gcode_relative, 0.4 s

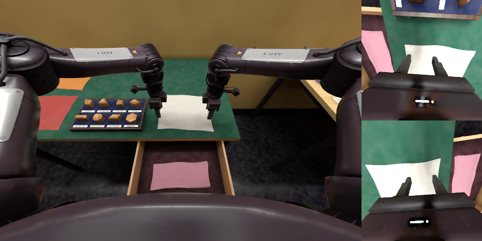R 539 -143 882, 0 0 -100, -100 4 0, 55. L 549 109 882, -1 0 -100, 100 -4 0, 55. Base. Head 0 54. Camera 130 0 1388, 58 0 -82, 0 -100 0

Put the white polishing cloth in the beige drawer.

T1 G91 G1 X58.5 Y-6.3 Z0.1 A0.0 B-0.1 C-1.0 S55.3
T2 G91 G1 X62.1 Y-7.3 Z0.2 A0.0 B0.0 C-0.7 S55.4
